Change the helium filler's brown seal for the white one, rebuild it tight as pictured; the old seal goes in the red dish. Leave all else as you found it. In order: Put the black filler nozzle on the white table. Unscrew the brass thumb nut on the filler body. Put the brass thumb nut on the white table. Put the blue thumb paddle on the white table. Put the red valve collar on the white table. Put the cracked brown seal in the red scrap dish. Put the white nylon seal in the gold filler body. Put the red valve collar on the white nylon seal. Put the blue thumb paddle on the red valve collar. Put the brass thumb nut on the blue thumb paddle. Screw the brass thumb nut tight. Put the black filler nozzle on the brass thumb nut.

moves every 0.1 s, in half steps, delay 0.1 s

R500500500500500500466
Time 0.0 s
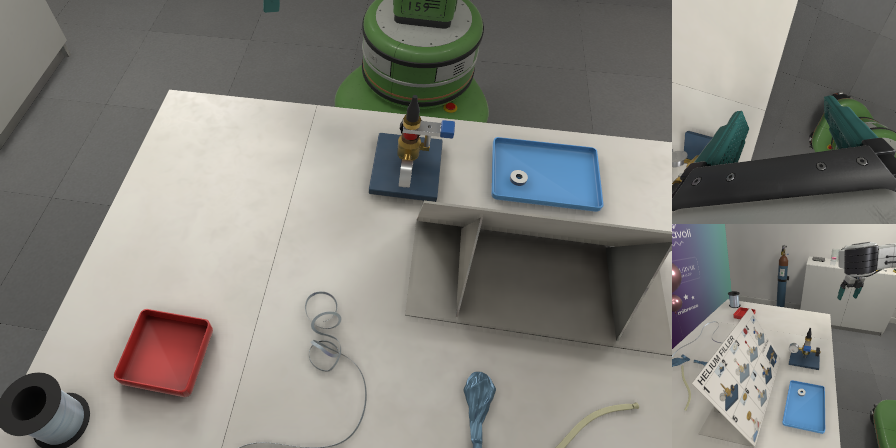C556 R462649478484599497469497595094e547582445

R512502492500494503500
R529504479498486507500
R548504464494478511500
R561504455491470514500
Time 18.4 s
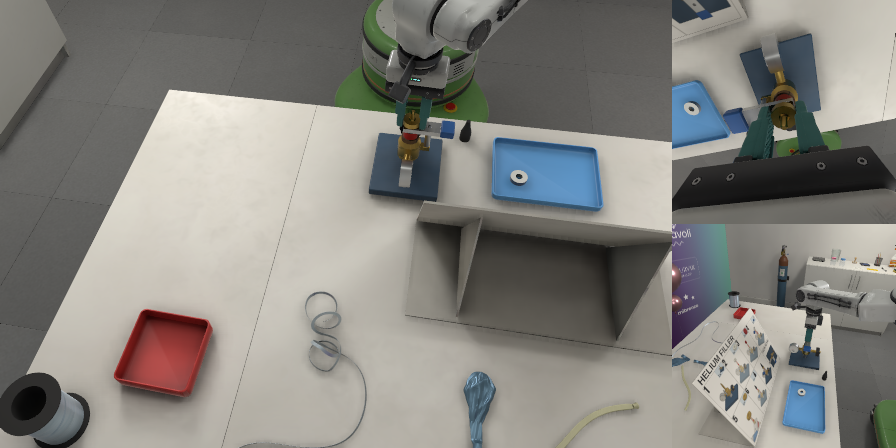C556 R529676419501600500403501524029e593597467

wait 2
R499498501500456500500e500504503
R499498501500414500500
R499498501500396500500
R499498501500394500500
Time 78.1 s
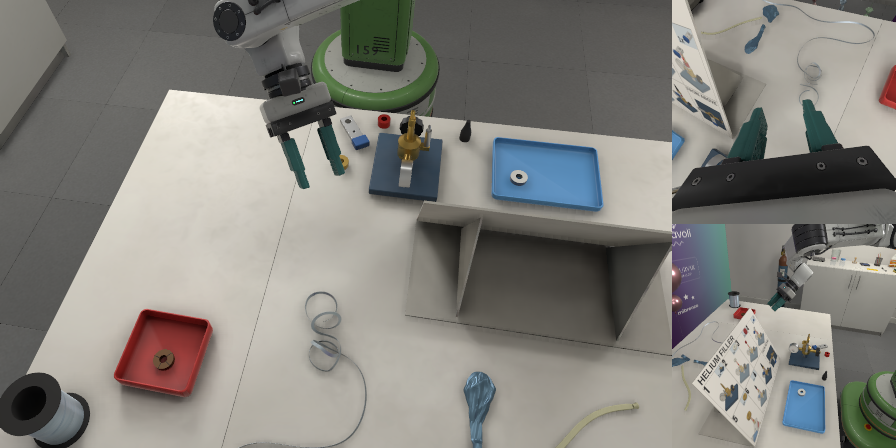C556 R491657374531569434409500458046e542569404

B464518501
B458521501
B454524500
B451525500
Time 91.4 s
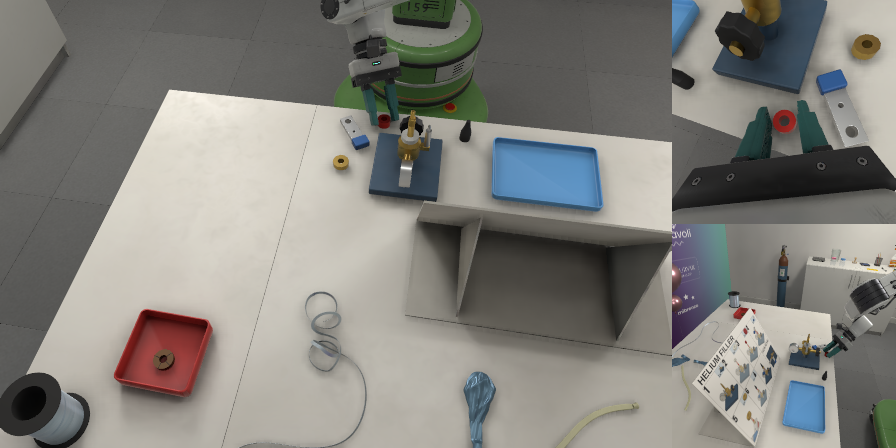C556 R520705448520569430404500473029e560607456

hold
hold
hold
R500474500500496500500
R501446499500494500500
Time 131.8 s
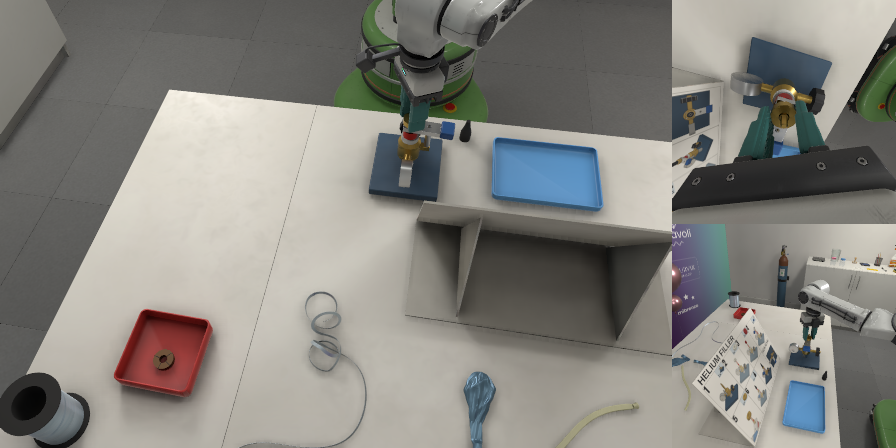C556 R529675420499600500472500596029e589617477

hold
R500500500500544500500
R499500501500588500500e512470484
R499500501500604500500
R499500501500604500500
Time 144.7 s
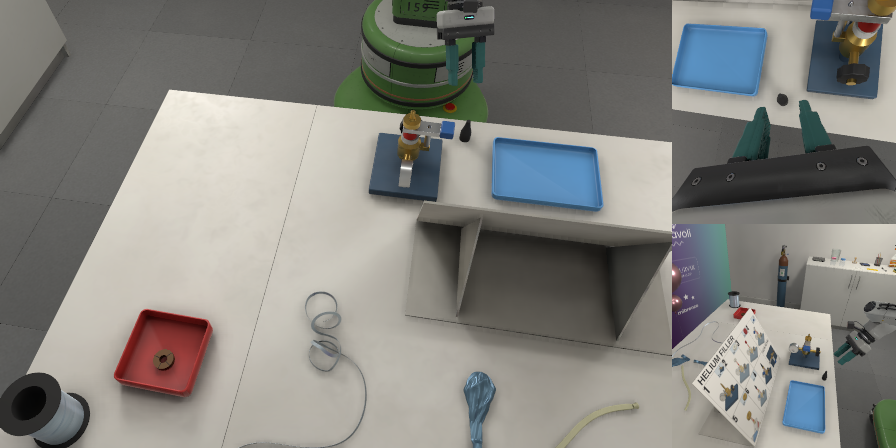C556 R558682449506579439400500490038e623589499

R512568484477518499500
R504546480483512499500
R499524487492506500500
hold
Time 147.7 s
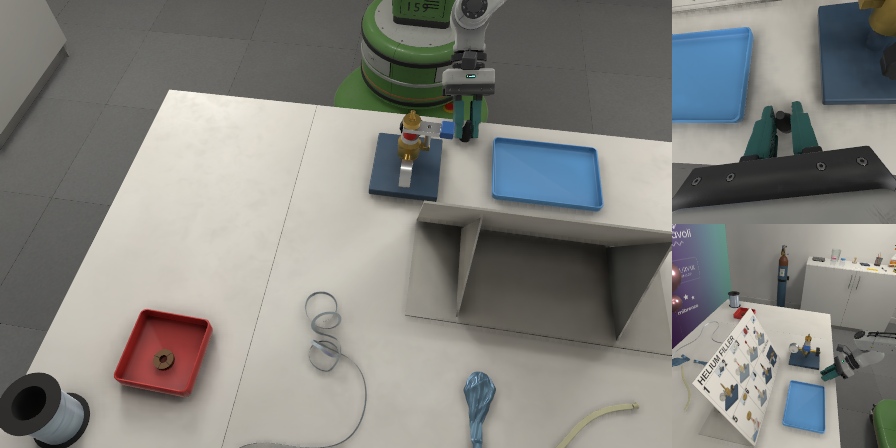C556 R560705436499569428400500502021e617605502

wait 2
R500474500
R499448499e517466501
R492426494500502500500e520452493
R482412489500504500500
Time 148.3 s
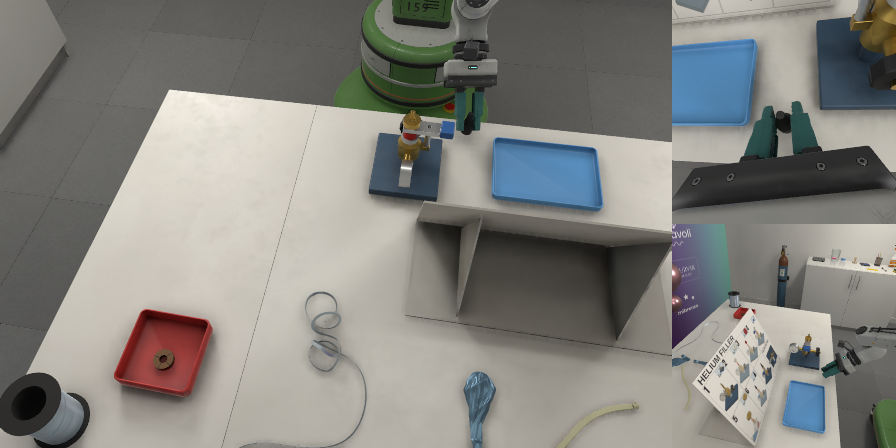C556 R560698436499569428400500502021e619602502

R468408483500506500500
R460412477
R451420469500504500500
R444424464500504500500
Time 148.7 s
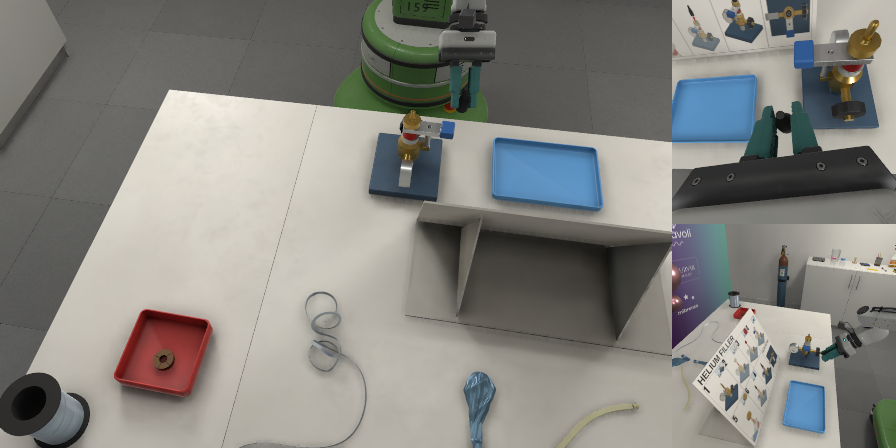C556 R553679432496569428400500505021e621590495

R436432461500504500500e473474443
R430442458500504500500
R427454455500504500500
R430466458499504501500
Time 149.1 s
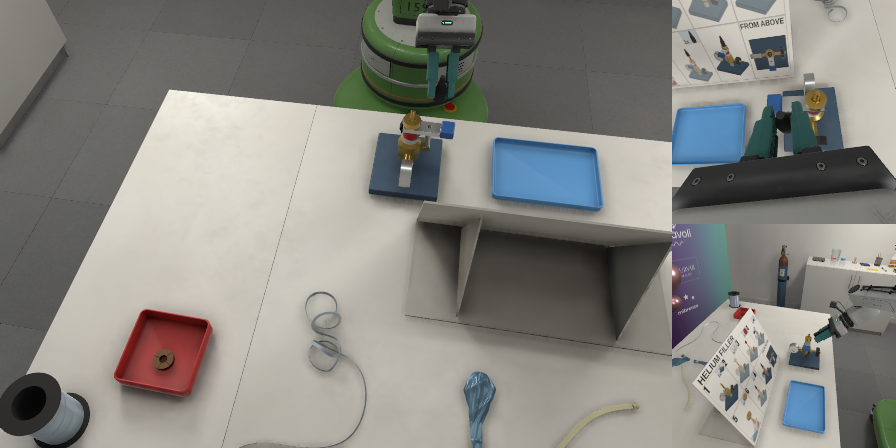C556 R539665423494570429400500508021e615583482

R447488467499504501500
R467506478
R484510491500502500500
hold
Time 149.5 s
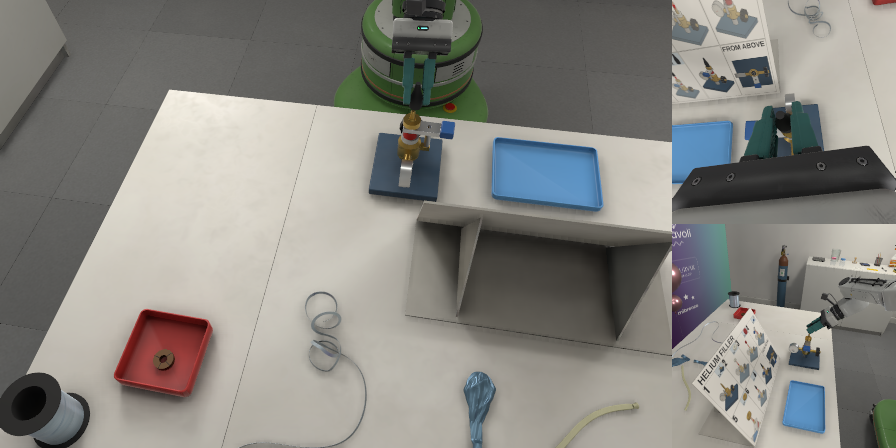C556 R529663417492569428401500511021e607583473

hold
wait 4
R500500503
hold
hold
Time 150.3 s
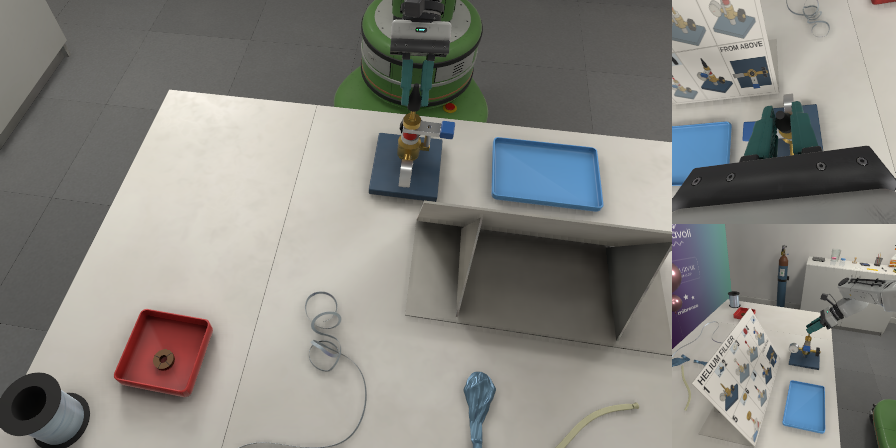C556 R529663417492569428401500511021e607584472

hold
R499508499
R499518499
R499522501
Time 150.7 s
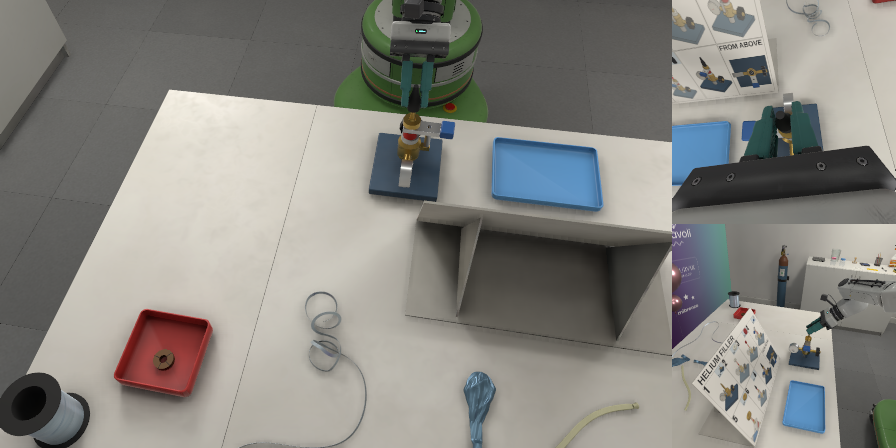C556 R528665417492569428401500511021e606584472

R499518501
R499518501
R499520501
R499518501
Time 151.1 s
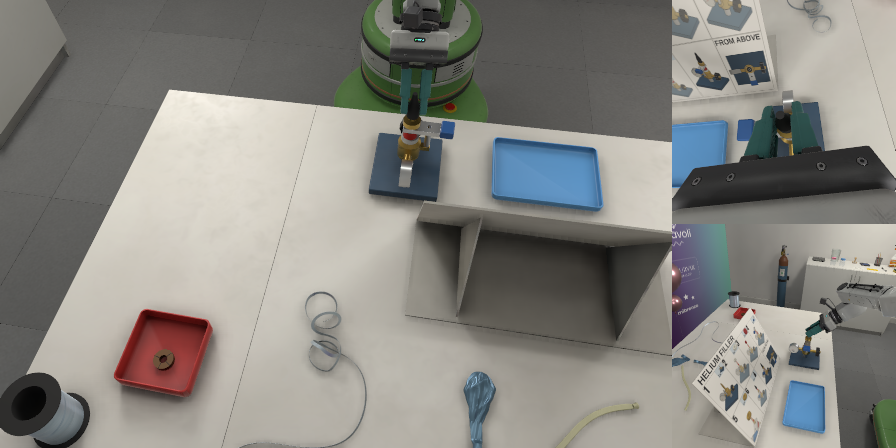C556 R529668417492569428401500511021e606587472

R499522501
hold
hold
R500506503
R499500501
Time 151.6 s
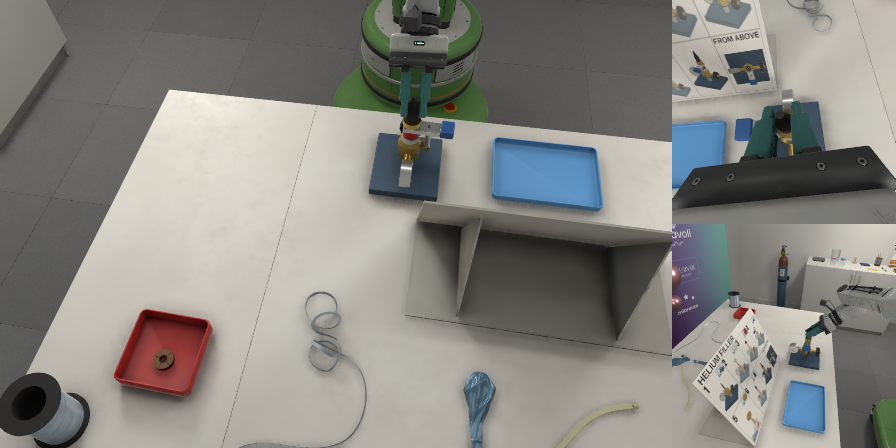C556 R529670417492568428401500511021e605589473

R499498501
R499496501
hold
hold
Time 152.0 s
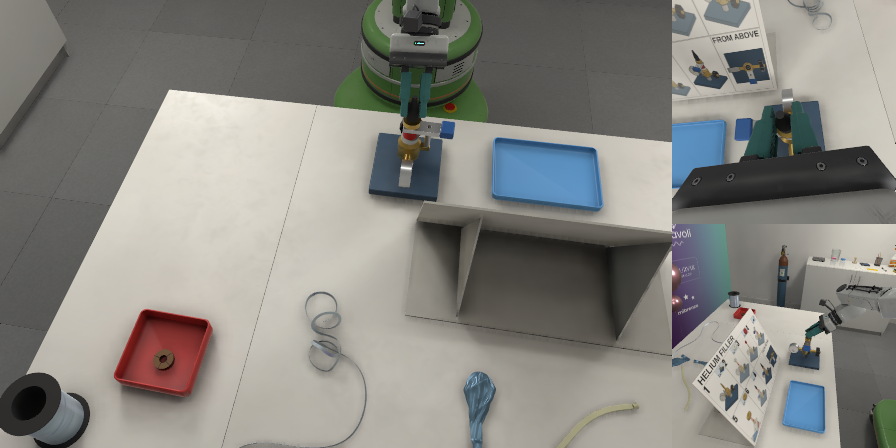C556 R529670417492569428401500511021e605588472

R499496501500500500519
hold
hold
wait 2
R501500501
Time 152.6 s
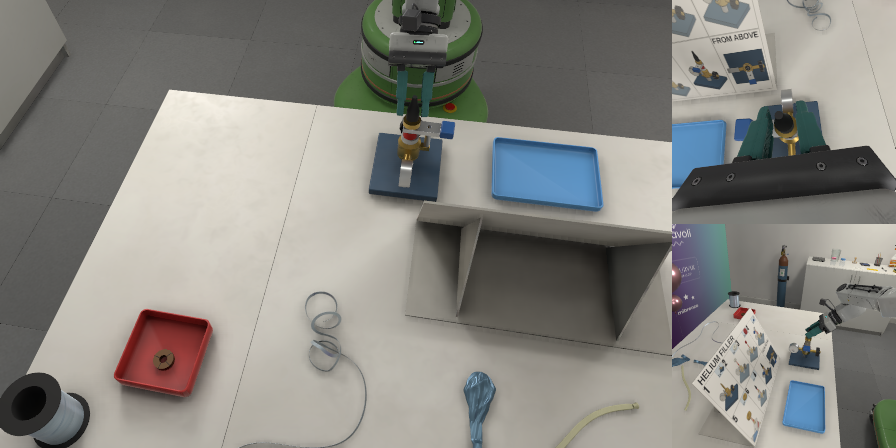C556 R528669417492569428401500511035e605588472

hold
hold
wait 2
R502482517500500500530
R504464537
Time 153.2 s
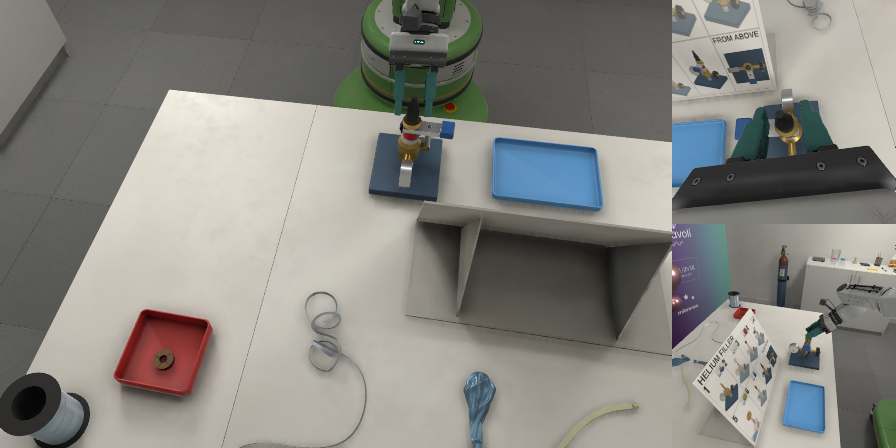C556 R528669417492569428401500511040e605588472

R507446553
R507438561e528476523
R508434566
R508436563
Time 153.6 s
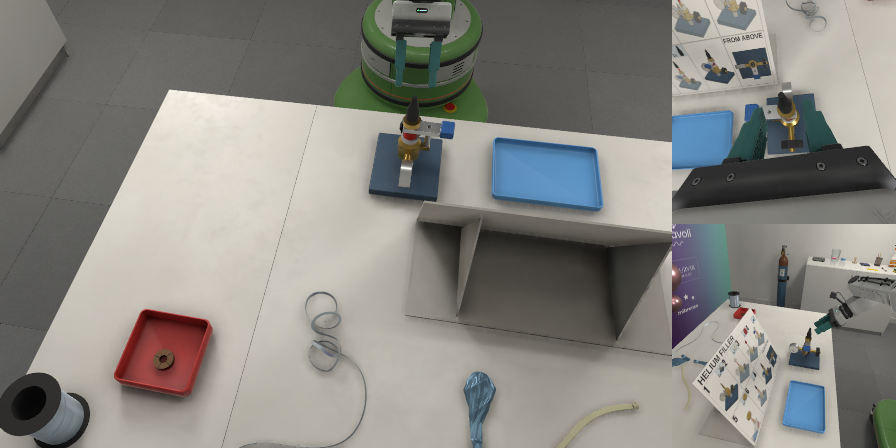C556 R530659428492569428401500511050e610583476

R506448551
R504464537
R500480518
hold
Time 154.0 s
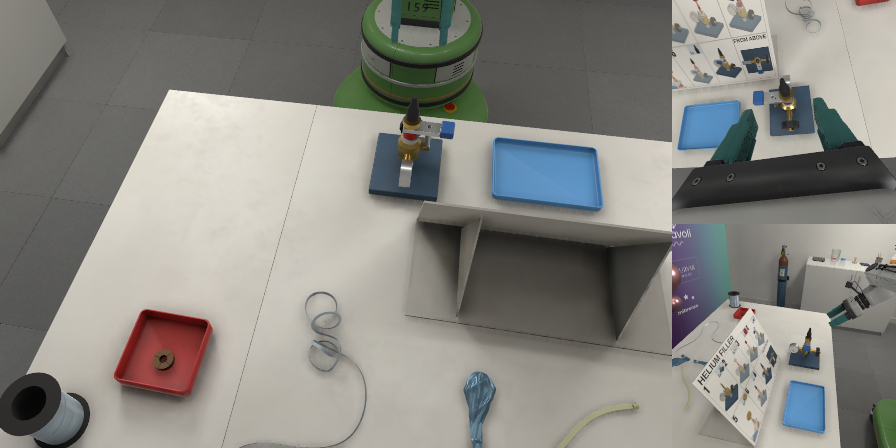C556 R531648439492569428401500511070e614578479

R500500500
hold
hold
hold
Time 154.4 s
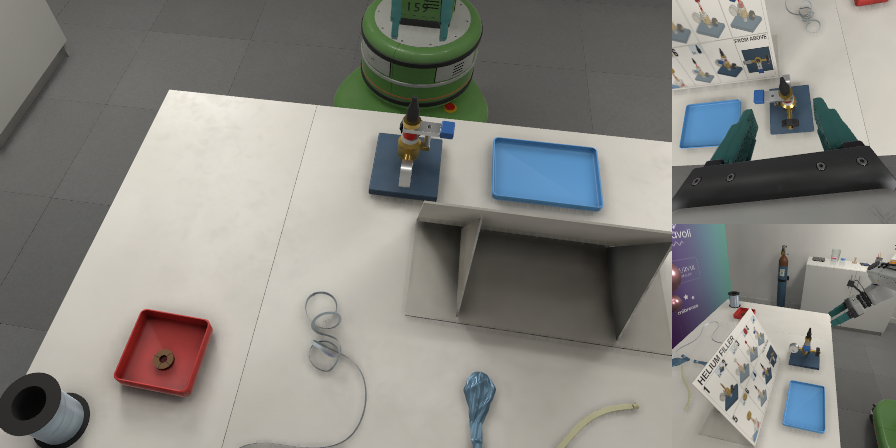C556 R531647440492569428401500511070e614577479

hold
hold
hold
hold
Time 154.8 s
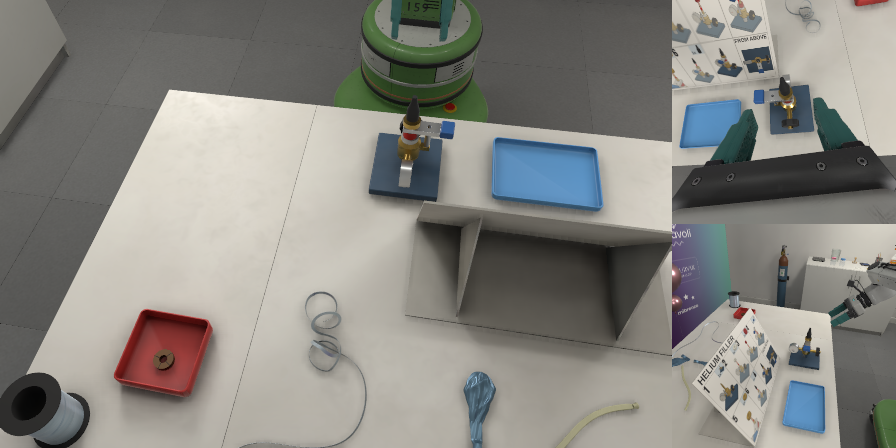C556 R531647440492569428401500511070e614577479

done
